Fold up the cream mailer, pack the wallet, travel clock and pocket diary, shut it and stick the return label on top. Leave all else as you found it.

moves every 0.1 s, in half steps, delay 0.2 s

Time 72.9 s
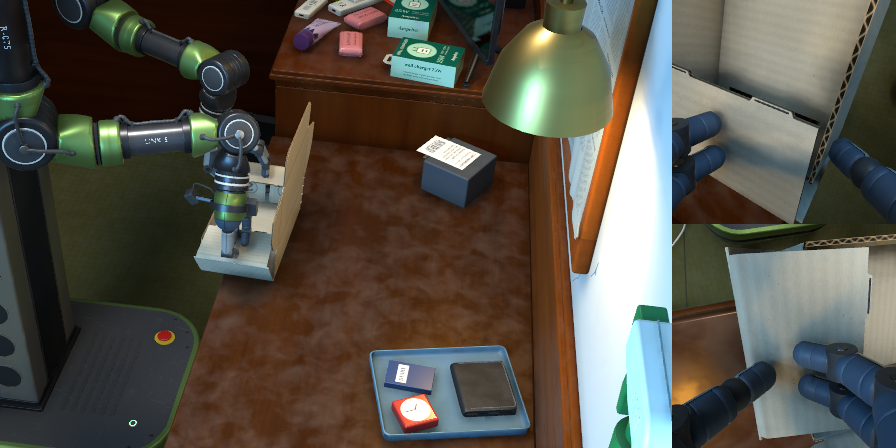C538 R466791609504598521519479596012t500486642i512514645m488516645e384724598 L465795672543590497410543505066t500537645i512453646m488455646e385723717

Ri500504504
Rt500492504
Lt500498500
Ri500505505
Rt500491504
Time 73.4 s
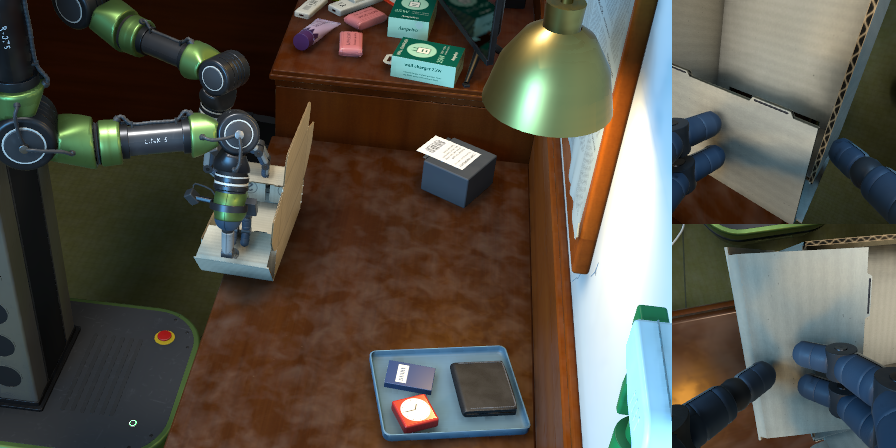C538 R466791609504598521518479596012t500486643i512514645m488515645e384724598 L465795672543590497410543505066t500537645i512453646m488455646e385723717

hold
R502538502t500487504i500512505m500504502 Lt500499500
R500524500t500474504i500524504m500517502
R500506502500500500500t500460502i500537503m500530502
R501484510504502499500t500454501i500543502m500534501
R502464518506502499500t500458499i500542499m500531499
R503452522512504496500t500489499i500523497m500510499
R497454521518506496500t500511501i500494499m500495500 Lt500499500
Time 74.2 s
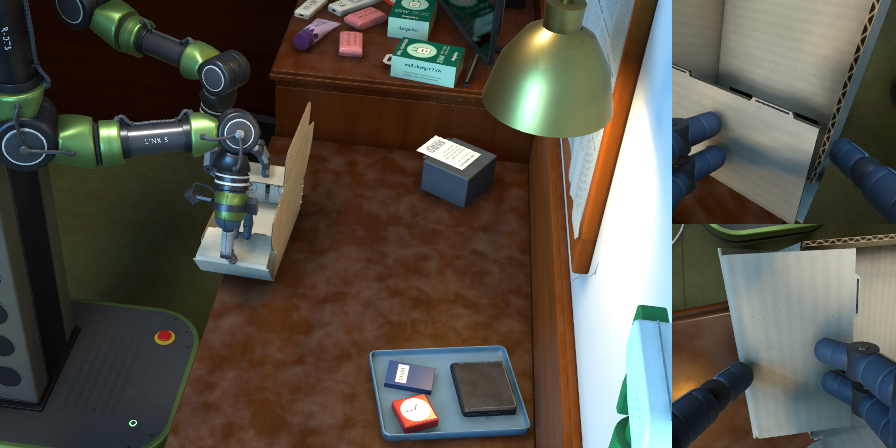C538 R466791609504598522519478596062t500459646i512538648m488538647e383725598 L465795672543590497410543505066t500538645i512454646m488456646e385723718

R488474504527512492500t500516502i500484501m500490501 Li500507501m500508501
R482490484535516489500t500512501i500483501
R475502463543518488500t500506500
R471510451545520486500m500498500
R473518459544524484500
